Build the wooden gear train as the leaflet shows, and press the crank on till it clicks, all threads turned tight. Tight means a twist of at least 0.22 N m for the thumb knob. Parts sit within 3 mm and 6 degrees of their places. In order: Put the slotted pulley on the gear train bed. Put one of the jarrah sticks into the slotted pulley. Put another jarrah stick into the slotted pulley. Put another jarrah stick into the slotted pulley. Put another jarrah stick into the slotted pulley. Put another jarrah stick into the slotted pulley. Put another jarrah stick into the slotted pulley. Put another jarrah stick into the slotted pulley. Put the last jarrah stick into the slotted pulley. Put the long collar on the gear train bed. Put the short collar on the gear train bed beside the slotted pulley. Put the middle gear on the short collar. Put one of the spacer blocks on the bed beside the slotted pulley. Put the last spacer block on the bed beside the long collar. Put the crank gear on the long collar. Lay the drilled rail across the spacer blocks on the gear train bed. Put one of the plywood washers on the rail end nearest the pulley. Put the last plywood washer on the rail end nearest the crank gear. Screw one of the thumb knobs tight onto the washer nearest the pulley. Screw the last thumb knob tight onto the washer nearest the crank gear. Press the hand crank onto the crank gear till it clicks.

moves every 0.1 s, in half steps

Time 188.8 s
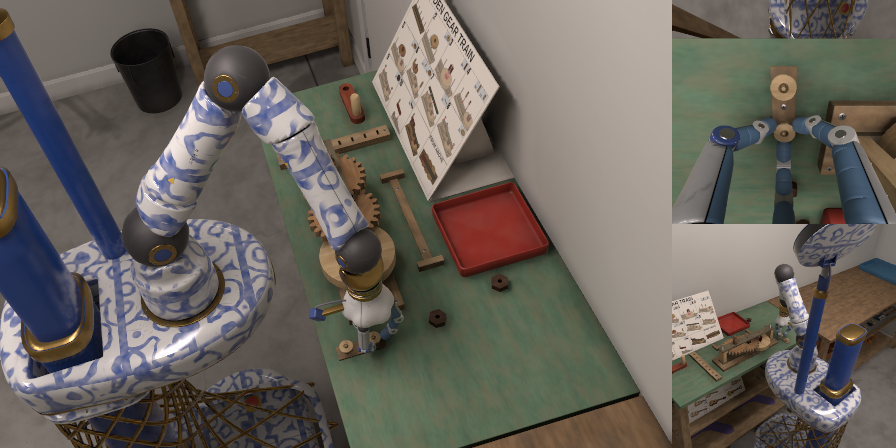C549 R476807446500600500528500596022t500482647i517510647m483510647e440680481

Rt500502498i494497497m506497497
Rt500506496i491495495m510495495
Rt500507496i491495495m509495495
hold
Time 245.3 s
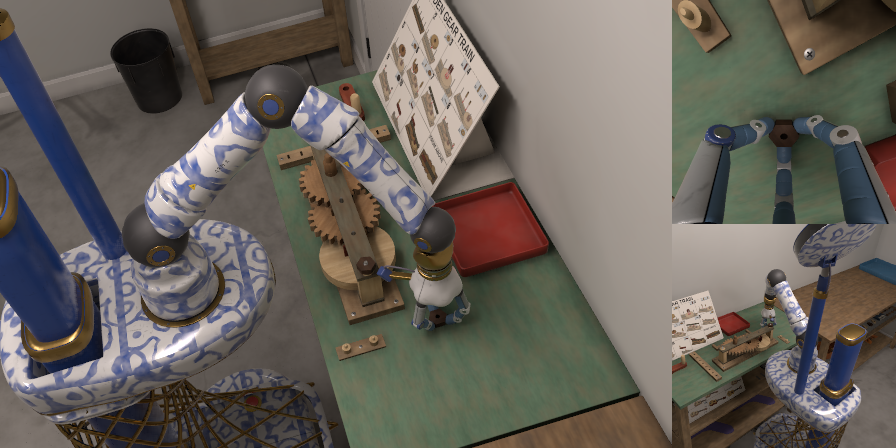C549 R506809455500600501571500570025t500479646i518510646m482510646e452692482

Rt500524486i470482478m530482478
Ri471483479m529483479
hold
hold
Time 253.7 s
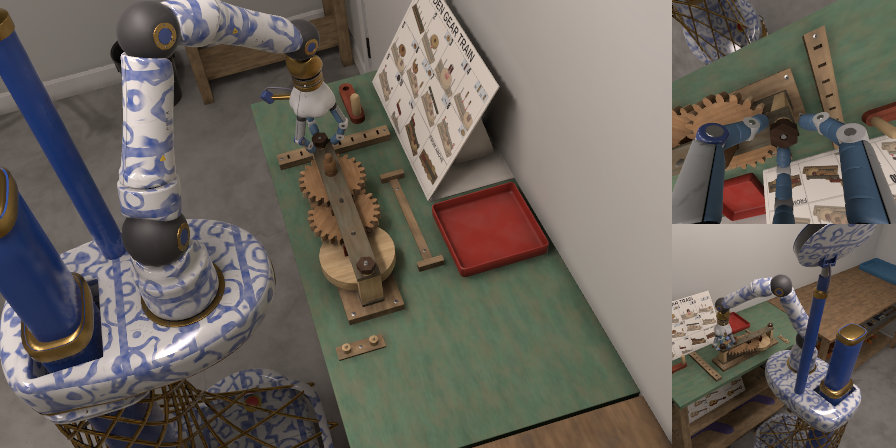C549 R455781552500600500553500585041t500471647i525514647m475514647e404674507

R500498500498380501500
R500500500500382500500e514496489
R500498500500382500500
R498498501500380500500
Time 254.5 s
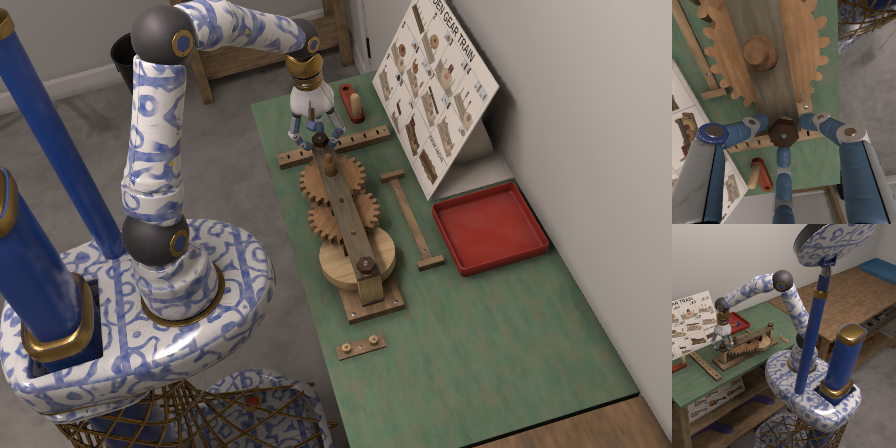C549 R455781552500600500408500539041t500471647i525514647m475514647e411673501

R500498500500384500500t500502500i499500500m501500500
R500498500500402500500t500507500i494497500m506497500
R500500500500424500500t500511500i490495500m511494500
R500500500500454500500t500504498i494497498m506497498
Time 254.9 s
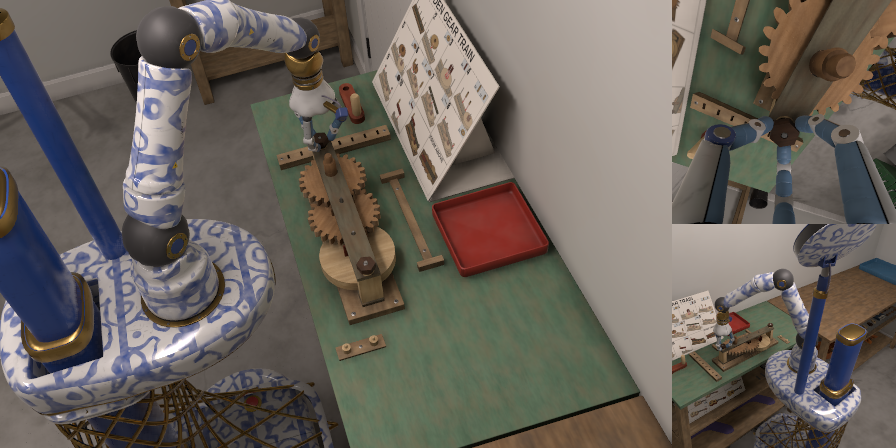C549 R455780552500600500403500475028t500478647i519512647m481511647e414673499

Rt500510496i487493494m512493494
R500500500500518500500t500515492i481488488m518490489
R500498500500552500500t500517492i480487488m520489489
R500498500500582500500m519489490
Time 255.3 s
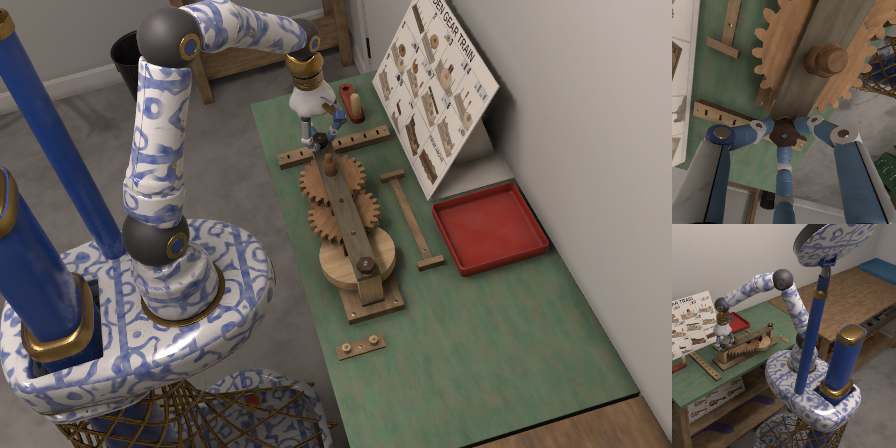C549 R455781552500600500400499495025t500480646i518511646m483510645e414673499

R500498500500604500500m518489490e482498513
R500498500500616500500
R500498500500620500500
R499498498500620500500
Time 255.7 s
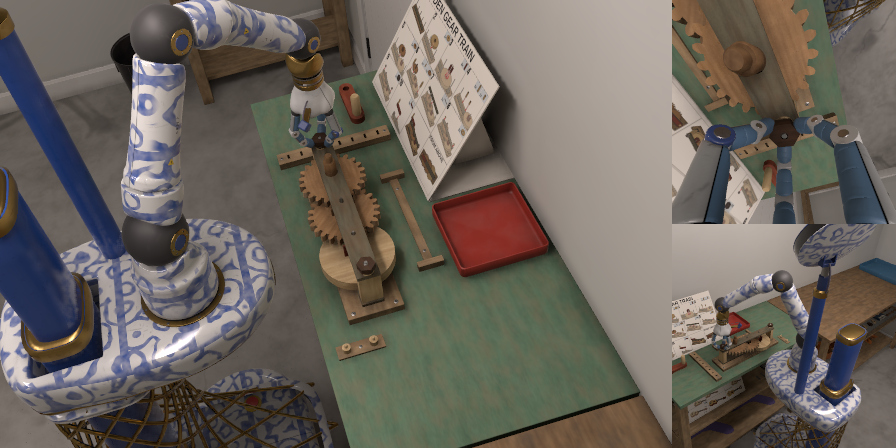C549 R455781552499600500429500571025t500480646i518511646m483510645e411673502

R499498498500620500500
R500498500500620500500e479502516
R500498500500618500500
R500498500500618500500
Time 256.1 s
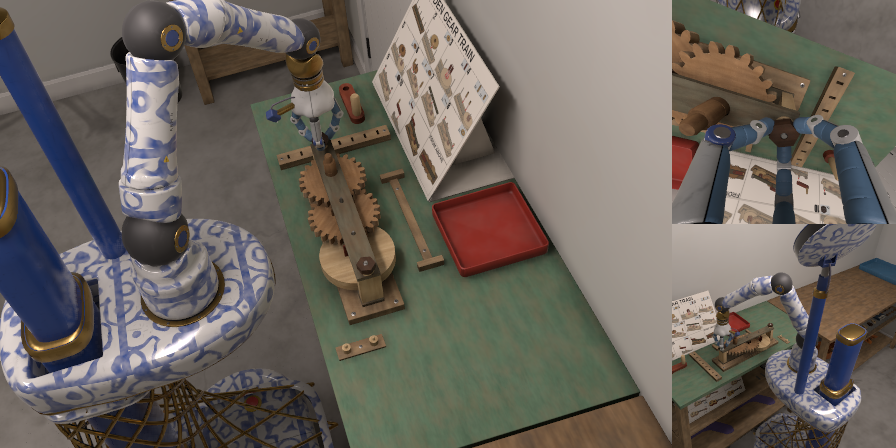C549 R455781552499600500508500600024t500480646i518510646m483510645e407673505

R500498500500620500500
R500498500500618500500
R498498501500618500500e478506517
R498498501500620500500
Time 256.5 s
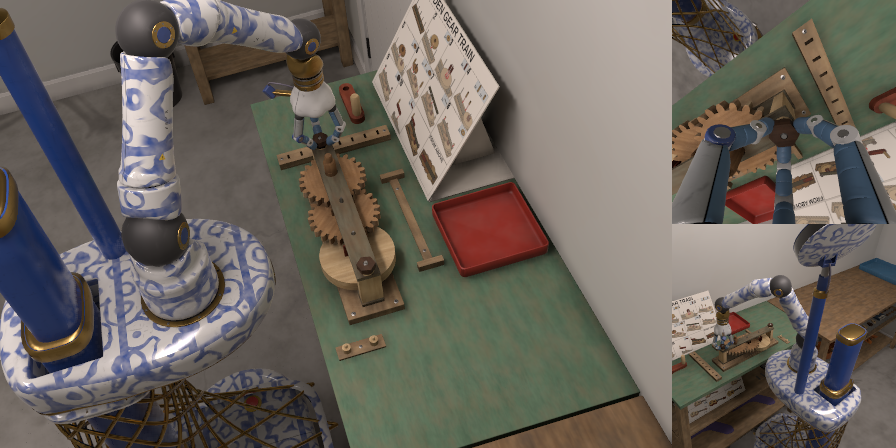C549 R455781552499600500581501559024t500480646i518511646m483510645e403674508

R498498501500620500500
R500498500500618500500
R500498500500618500500e474510522
R500498500500618500500
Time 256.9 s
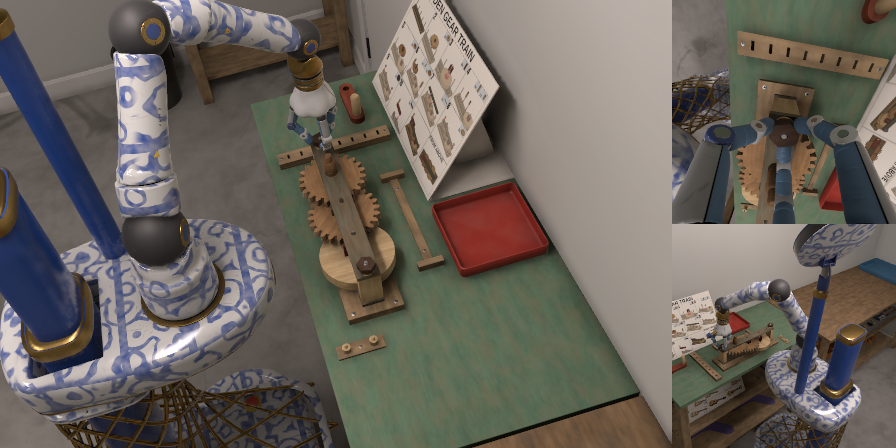C549 R455781552499600500597501477024t500480646i518511646m482510646e399676512

R500498500499620498500
R500498500499620498500i481486489
R500498500500620500500
R500498500500618500500e469518528
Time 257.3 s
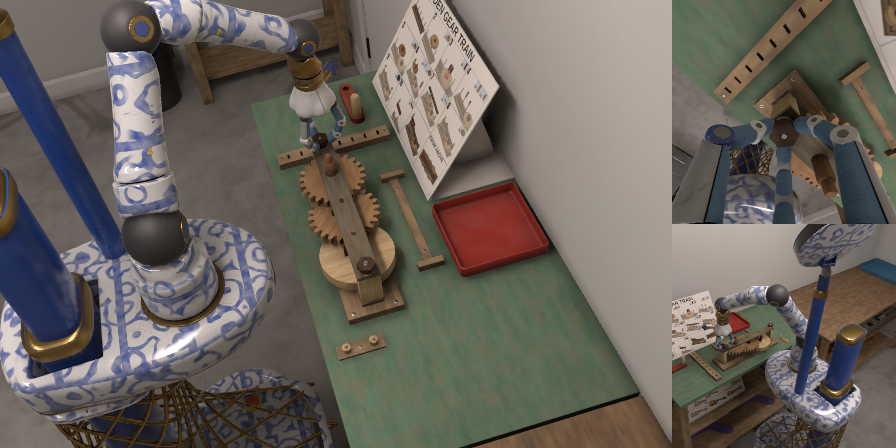C549 R455781552499600500544501410024t500480646i518510646m483510646e394679517

R500498500500616500500t500514494i482488490m516490491
R500498500499598498500t500507497i492495496m507495496
R500498500500576500500t500499500i499500500m499500500
R500498500500546500500i501501500
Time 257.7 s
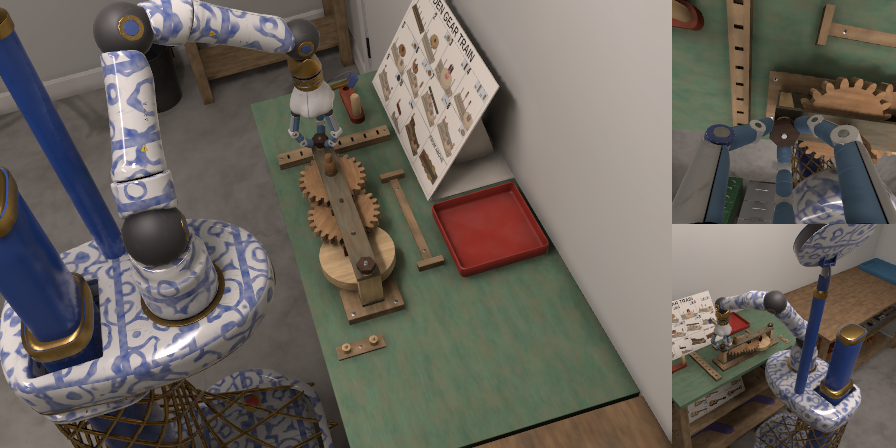C549 R455781552499600500486500401027t500479646i519511646m482511646e389683522

R500498500500520500500t500498500i501500500m499501500
Rt500498500i501501500m499501500
Rt500497500i503502500m497501500
Rt500495500i505503499m495502500
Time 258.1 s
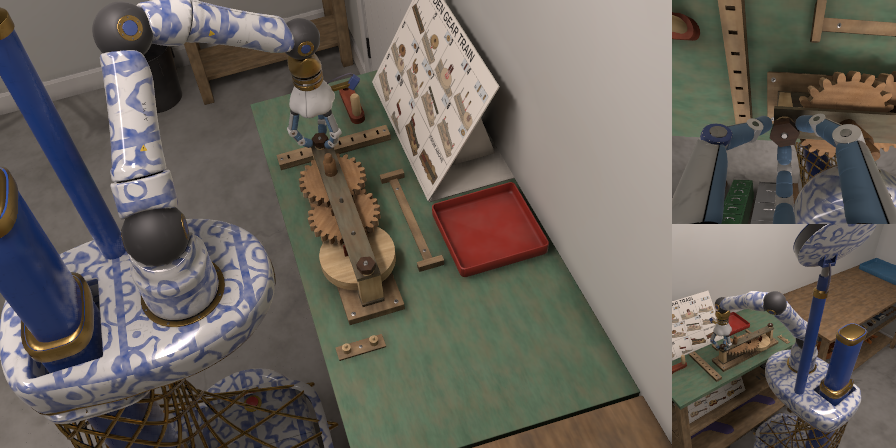C549 R455781552499600500477500403033t500475646i522512647m479512646e388683523

Ri504502500
R500500500500488500500
R500500500500460500500t500499500
R502500499500430500500
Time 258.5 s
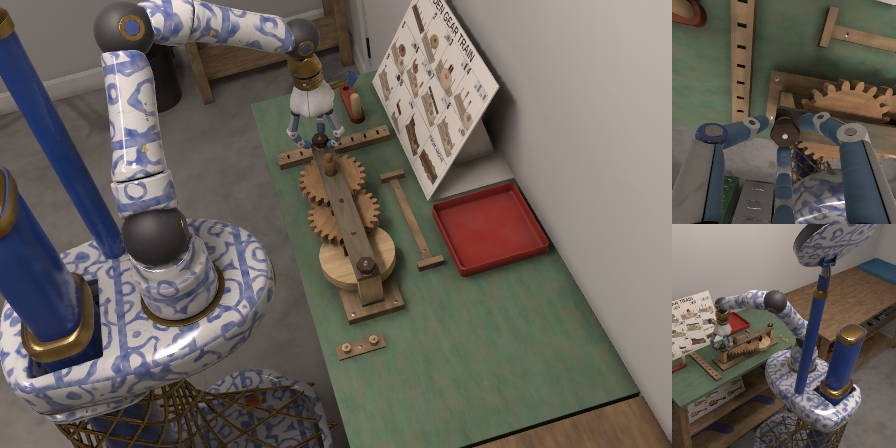C549 R455781552499600500496500400040t500472646i525514647m476514646e389682522

R502500499500404500500e519484478
R500498500500388500500
R500498500500382500500
R502500499500382500500
